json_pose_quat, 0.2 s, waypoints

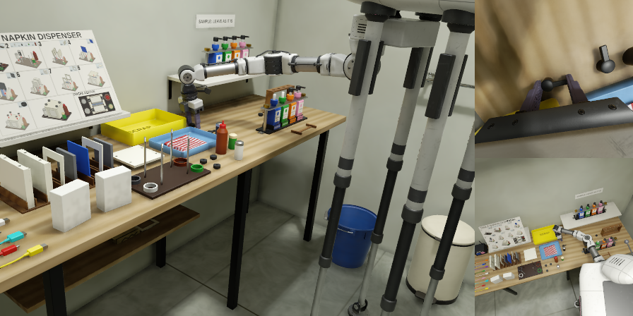R 763 372 22, 2 -21 -98, -99 -11 0, 47. Base. Camera -704 1291 581, 72 -58 -38, -60 -80 8
{"arm": {"position": [0.763, 0.372, 0.022], "rotation": [0.071, 0.742, -0.662, 0.077], "gripper": 0.047}, "base": [0.000, 0.000, 0.000]}

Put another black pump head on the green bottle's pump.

{"arm": {"position": [0.761, 0.378, 0.058], "gripper": 0.037}}
